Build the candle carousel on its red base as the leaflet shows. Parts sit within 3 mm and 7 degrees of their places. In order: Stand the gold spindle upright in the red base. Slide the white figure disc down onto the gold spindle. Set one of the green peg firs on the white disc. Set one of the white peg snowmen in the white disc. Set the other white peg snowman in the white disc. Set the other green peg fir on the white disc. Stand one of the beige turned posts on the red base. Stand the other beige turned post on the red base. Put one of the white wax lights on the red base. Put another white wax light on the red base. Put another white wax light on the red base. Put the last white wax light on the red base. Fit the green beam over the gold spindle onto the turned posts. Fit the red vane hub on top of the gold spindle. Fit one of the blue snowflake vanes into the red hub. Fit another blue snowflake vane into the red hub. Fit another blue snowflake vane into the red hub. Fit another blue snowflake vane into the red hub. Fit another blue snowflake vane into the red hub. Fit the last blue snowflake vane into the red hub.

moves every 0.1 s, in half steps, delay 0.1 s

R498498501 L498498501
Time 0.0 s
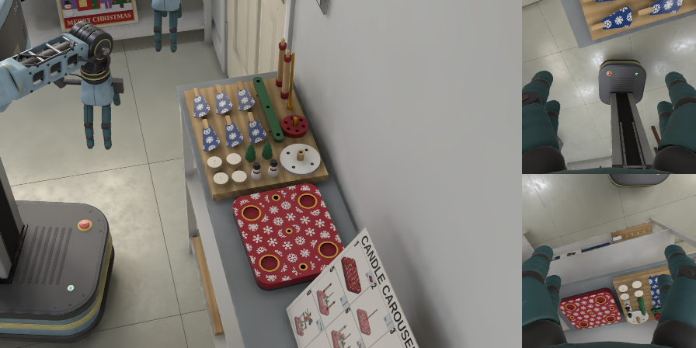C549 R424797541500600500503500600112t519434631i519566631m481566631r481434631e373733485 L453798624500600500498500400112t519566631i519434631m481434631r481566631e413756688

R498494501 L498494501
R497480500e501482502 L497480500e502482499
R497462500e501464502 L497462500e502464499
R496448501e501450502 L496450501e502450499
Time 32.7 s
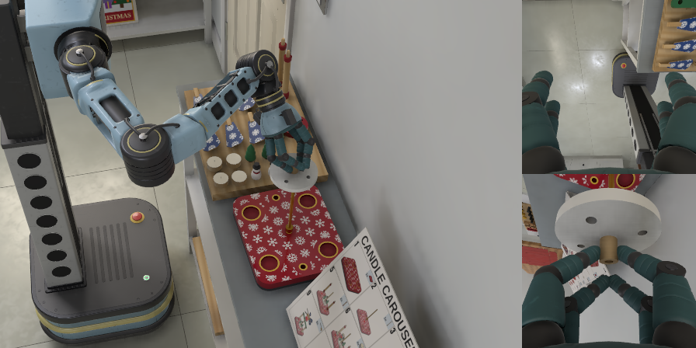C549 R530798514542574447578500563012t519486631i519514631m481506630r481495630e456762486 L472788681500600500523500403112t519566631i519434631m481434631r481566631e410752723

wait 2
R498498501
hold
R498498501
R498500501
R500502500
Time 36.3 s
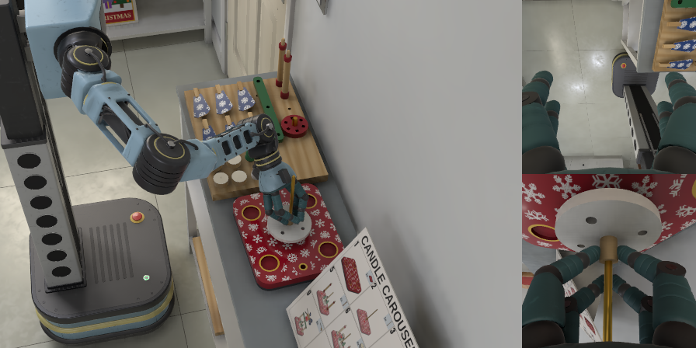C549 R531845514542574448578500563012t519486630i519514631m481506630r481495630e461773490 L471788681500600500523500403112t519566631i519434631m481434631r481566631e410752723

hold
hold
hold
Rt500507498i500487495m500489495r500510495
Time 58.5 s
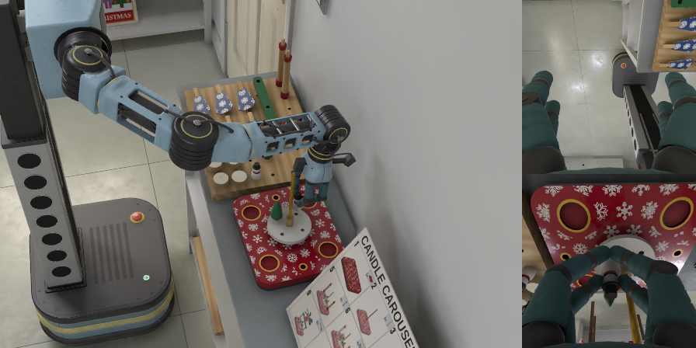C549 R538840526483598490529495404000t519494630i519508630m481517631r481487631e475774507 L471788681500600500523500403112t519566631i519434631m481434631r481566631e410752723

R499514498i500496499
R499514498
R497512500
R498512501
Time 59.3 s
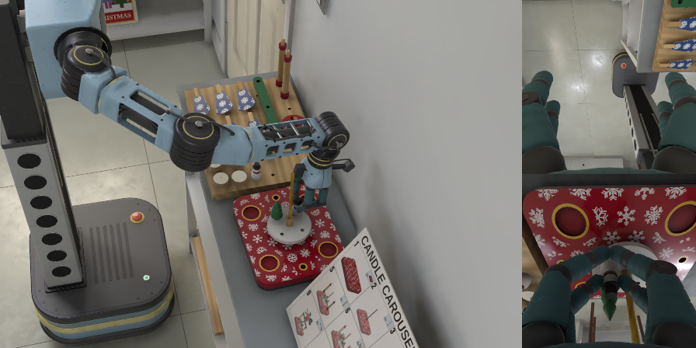C549 R538845526483598490529495404000t519494630i519507631m481517631r481487631e476776508 L471788681500600500523500403112t519566631i519434631m481434631r481566631e410752723

hold
hold
Ri500497498
Rt500497500i500501499m500498499r500501499
R497498500t500488501i500510500m500502500r500495500
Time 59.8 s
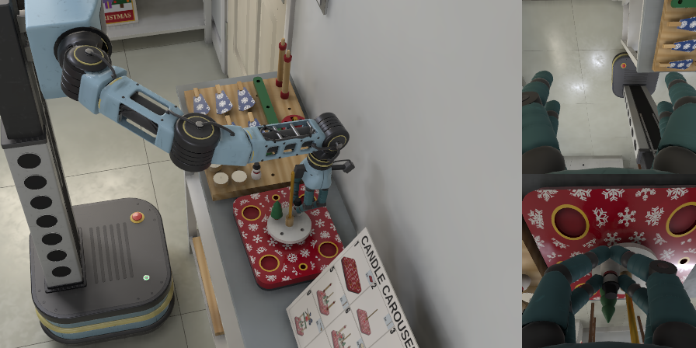C549 R538846526483598490529495404000t519494630i519507631m481517631r481487631e476776508 L471788681500600500523500403112t519566631i519434631m481434631r481566631e410752723

Rt500482501i500516501m500506501r500491500
Ri500515501m500506501r500491500
Rr500494500
Ri500504500m500502500
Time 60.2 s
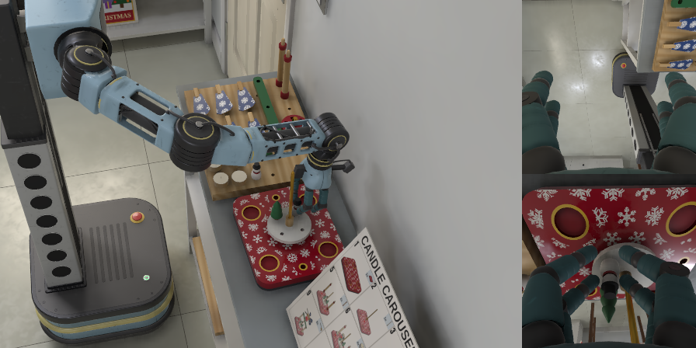C549 R538846526483598490529495404026t519478631i519520631m481521631r481479631e476776508 L471788681500600500523500403112t519566631i519434631m481434631r481566631e410752723

Ri500501500
hold
R497498500t500501500i500499500
R497496500
R497486500
R497470500
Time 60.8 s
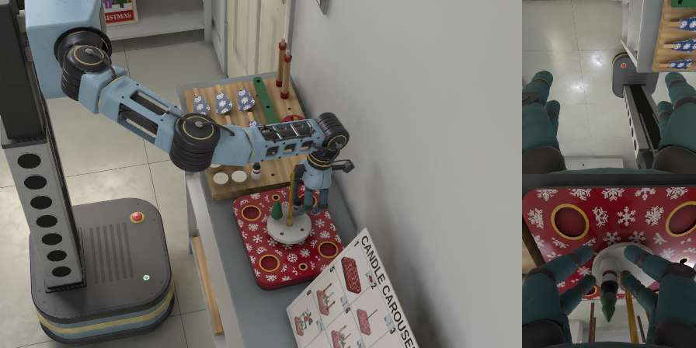C549 R538845526483598490529495404031t519477631i519523631m481523631r481477631e476776508 L471788681500600500523500403112t519566631i519434631m481434631r481566631e410752723

R495446504500502500500
R490424510500504500500
R478426527500508500500
R462442549503512500500
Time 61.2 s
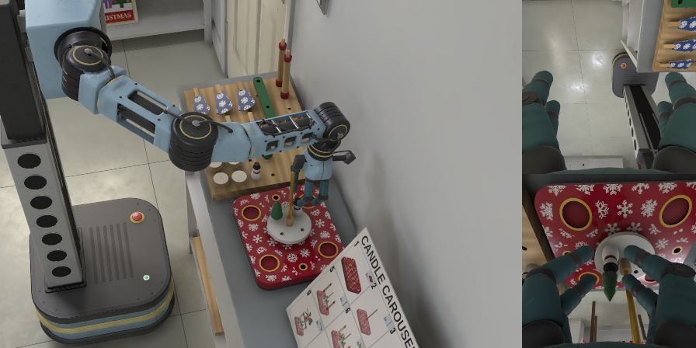C549 R537836527483598491527495404030t519477631i519523631m481523631r481477631e475773506 L471788681500600500523500403112t519566631i519434631m481434631r481566631e410752723

R441468577504520502500e491488484
R425488600505526504500
R414504615505530504500
R413514616505532504500
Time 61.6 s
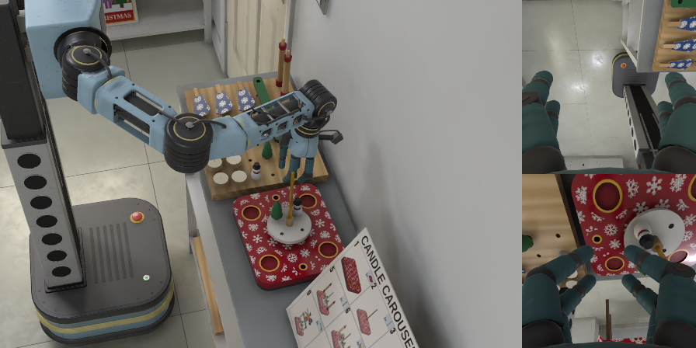C549 R528831540482598494516497401030t519477631i519523631m481523631r481477631e473771503 L471788681500600500523500403112t519566631i519434631m481434631r481566631e410752723

R425530600505528504500
R440548576505522504500
R462554546504514505500
R478550524502510503500
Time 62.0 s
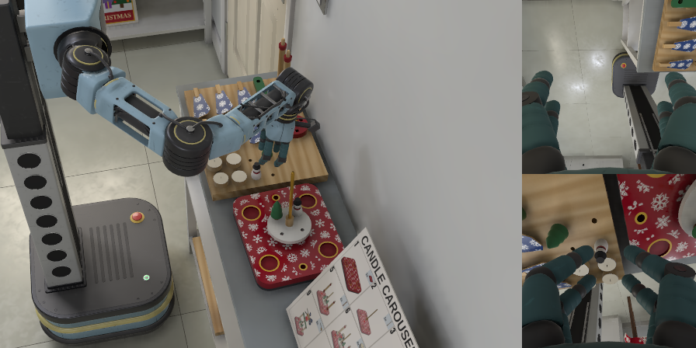C549 R516837556480598499501499400030t519477631i519523631m481523631r481477631e473774503 L471788682500600500523500403112t519566631i519434631m481434631r481566631e410752723

R490534510
hold
hold
hold
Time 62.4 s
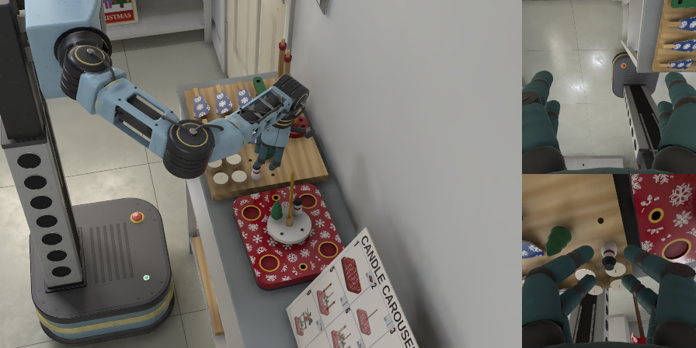C549 R515842558479598500498500400030t519477631i519523631m481523631r481477631e473776504 L471788681500600500523500403112t519566631i519434631m481434631r481566631e410752723

hold
R499510498
R499524498
R499540498500498500500
R499550498
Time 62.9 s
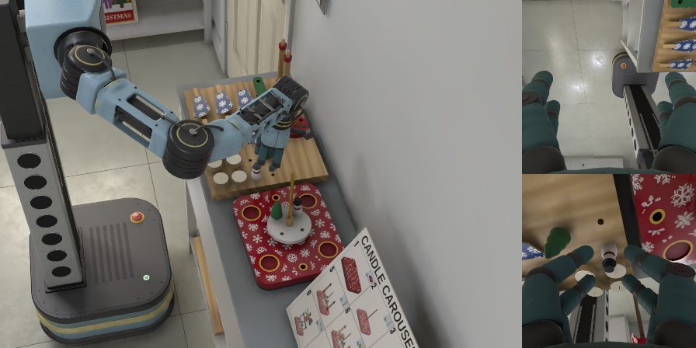C549 R515844558479598500498500400030t519477631i519523631m481523631r481477631e473777504 L471788682500600500523500403112t519566631i519434631m481434631r481566631e410752723

R497548500
R497538500e503508508
hold
hold
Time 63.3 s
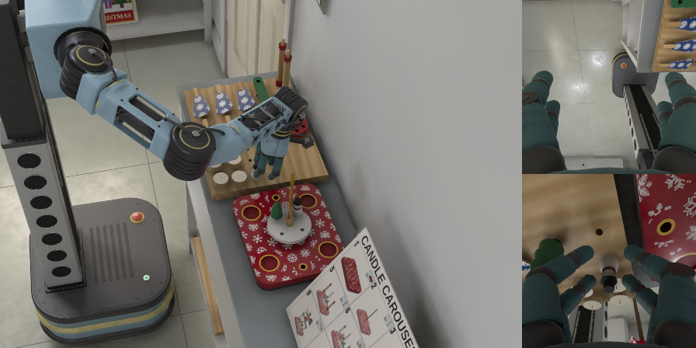C549 R515852558479598500499500400030t519477631i519523631m481523631r481477631e473780505 L471788681500600500523500403112t519566631i519434631m481434631r481566631e410752723

hold
R497500500
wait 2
Rt500506500i500495500m500495500r500505500
hold
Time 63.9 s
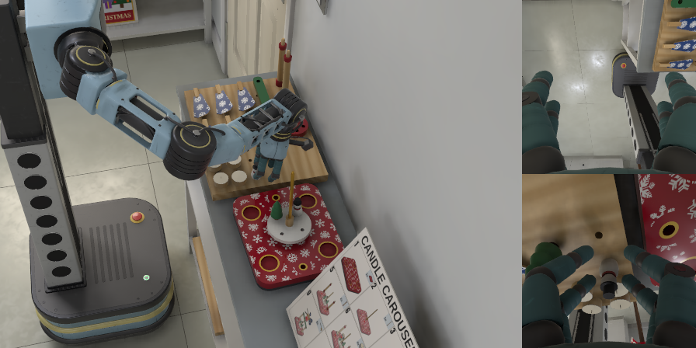C549 R514853558479598500499500400030t519477631i519523631m481523631r481477631e473780505 L471788682500600500523500403112t519566631i519434631m481434631r481566631e410752723

Rt500506500i500495500m500495500r500505500
Rt500506500i500495500m500495500r500505500
Rt500506500i500495500m500495500r500505500
Rt500506500i500495500m500495500r500505500
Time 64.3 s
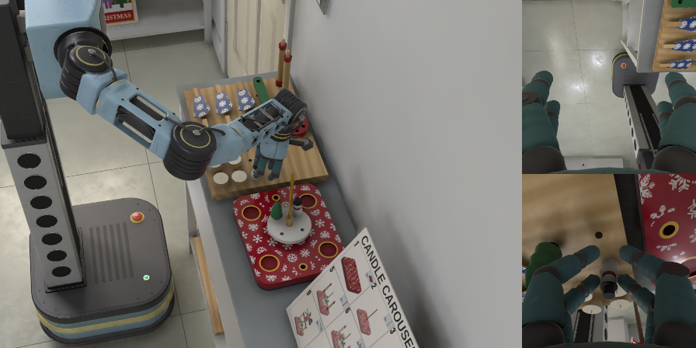C549 R514853558479598500499500400017t519484631i519518631m481517631r481482631e473780505 L471788682500600500523500403112t519566631i519434631m481434631r481566631e410752723

Rt500506500i500495500m500497500r500502500
Rt500506500i500495500m500500499r500500499
Rt500506500i500495500
Ri500495500
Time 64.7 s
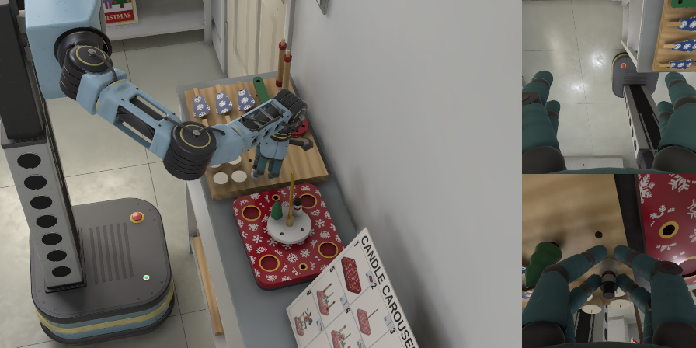C549 R514853558479598500499500400004t519492631i519512631m481515632r481484631e473780505 L471788682500600500523500403112t519566631i519434631m481434631r481566631e410752723

Ri500495500
Rt500502499i500498499m500498500r500502500
Rt500506497i500493496m500493498r500507498
Rt500504498i500495498m500495499r500505499
Ri500495498
Ri500496498
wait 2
R497488500
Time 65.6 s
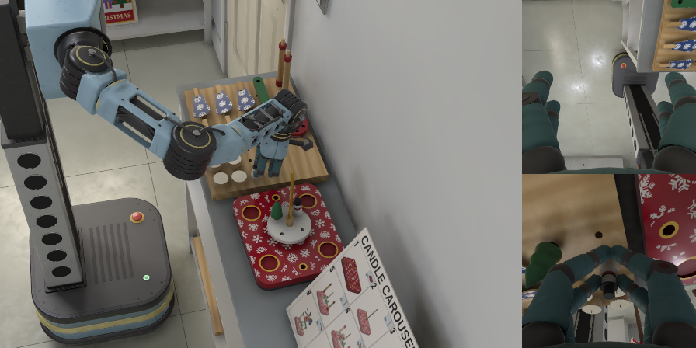C549 R514853558479598500499500400000t519496631i519508631m481515631r481485631e473780505 L471788682500600500523500403112t519566631i519434631m481434631r481566631e410752723

R497474500
R497456500
R499438498502502499500
R496414495502506499500
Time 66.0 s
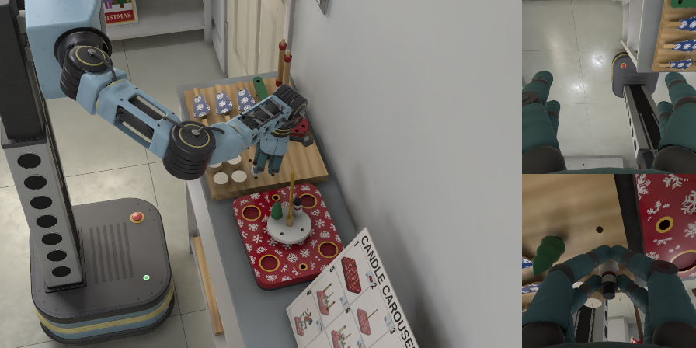C549 R514848558479598500499500400000t519496631i519509631m481515631r481485631e473778505 L471788681500600500523500403112t519566631i519434631m481434631r481566631e410752723

R494392489500512500500i500496498
R491378479500518500500
R489374468500524500500t500502498
R485380451500528500500e469456459
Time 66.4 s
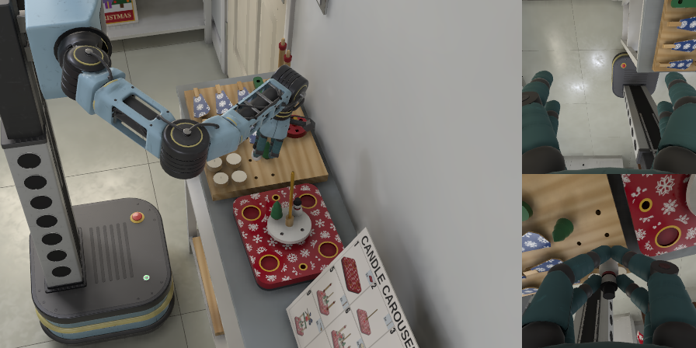C549 R514831556480598502492501400000t519496631i519509631m481515631r481485631e471773501 L471788682500600500523500403112t519566631i519434631m481434631r481566631e410752723

R484390432500532500500t500502499
R481412409500536500500
R482436393498540501500
R487466377498542501500
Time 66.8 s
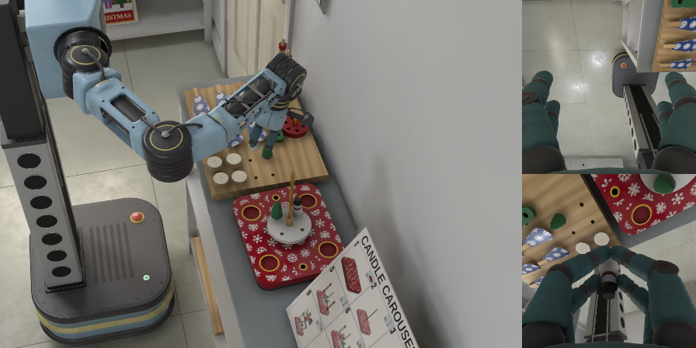C549 R512813544482598506473501404000t519495631i519508630m481515631r481485631e465767493 L471788682500600500523500403112t519566631i519434631m481434631r481566631e410752723

R495486368497544500500i500497499
R509498363499544498500
R523504365499546498500t500502499
R538504371499546498500
